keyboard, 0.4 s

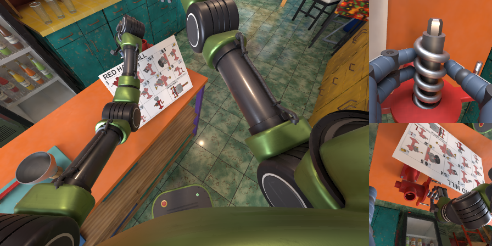R -53 214 676, -8 99 -12, -9 -13 -99, 126, tips 0 -75 146, 12 74 147, -12 74 147. L -291 499 663, -16 97 16, -79 -23 57, 31, tips 0 24 145, 12 -24 145, -12 -24 145. Base. Camera 673, 0 87 50, 100 0 0

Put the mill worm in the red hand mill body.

L> d12 w17 x15
